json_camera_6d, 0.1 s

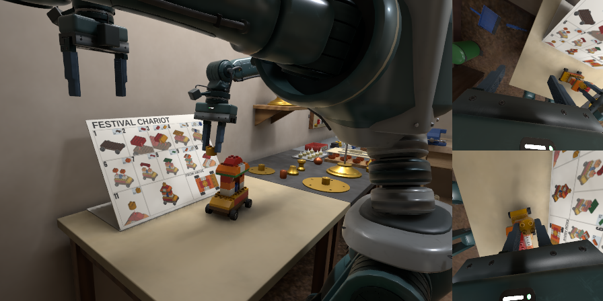R -40 -8 759, -12 99 5, -87 -13 47, 30. L -242 -116 521, -3 98 21, 48 -17 86, 88. Base. Camera 346, 3 -98 -21
{"right": {"position": [-0.040, -0.008, 0.759], "rotation": [-0.472, -0.008, -0.882, -0.874, -0.128, 0.469], "gripper": 0.030}, "left": {"position": [-0.242, -0.116, 0.521], "rotation": [-0.874, -0.132, 0.468, 0.485, -0.170, 0.858], "gripper": 0.088}, "base": [0.000, 0.000, 0.000]}

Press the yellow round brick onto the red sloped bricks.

{"right": {"position": [0.006, -0.027, 0.781], "rotation": [-0.473, -0.006, -0.881, -0.874, -0.120, 0.471], "gripper": 0.000}, "left": {"position": [-0.242, -0.116, 0.521], "rotation": [-0.874, -0.134, 0.467, 0.484, -0.171, 0.858], "gripper": 0.088}, "base": [0.000, 0.000, 0.000]}
